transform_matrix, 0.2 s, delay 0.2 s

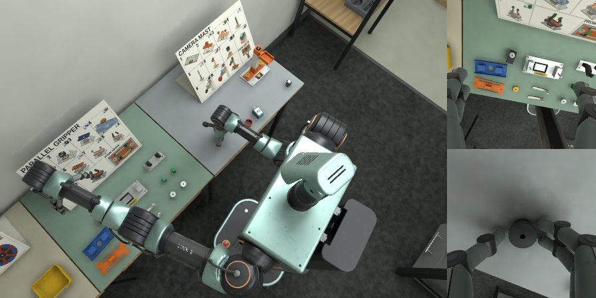R 434 -240 21, -1 0 -100, 39 -92 0, 41, tips 0 -30 146, 12 28 147, -12 29 147. L 695 319 306, 0 0 -100, 0 -100 0, 126, tips 0 75 145, 12 -74 147, -12 -74 147. Base. Camera 156 247 1434, 16 -30 -94, -84 -54 3
right matrix: 0.920 0.393 -0.006 0.434 0.393 -0.920 0.000 -0.240 -0.005 -0.002 -1.000 0.021; gripper: 0.041; thumb: 0.000 -0.030 0.146; index: 0.012 0.028 0.147; middle: -0.012 0.029 0.147
left matrix: 1.000 -0.001 -0.002 0.695 -0.001 -1.000 0.001 0.319 -0.002 -0.001 -1.000 0.306; gripper: 0.126; thumb: 0.000 0.075 0.145; index: 0.012 -0.074 0.147; middle: -0.012 -0.074 0.147
base: 0.000 0.000 0.000

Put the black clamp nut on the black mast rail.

right matrix: 0.920 0.393 -0.004 0.434 0.393 -0.920 0.000 -0.240 -0.003 -0.001 -1.000 0.021; gripper: 0.030; thumb: 0.000 -0.024 0.146; index: 0.012 0.023 0.147; middle: -0.012 0.024 0.147
left matrix: 1.000 -0.001 -0.003 0.695 -0.001 -1.000 0.002 0.319 -0.003 -0.002 -1.000 0.306
base: 0.000 0.000 0.001
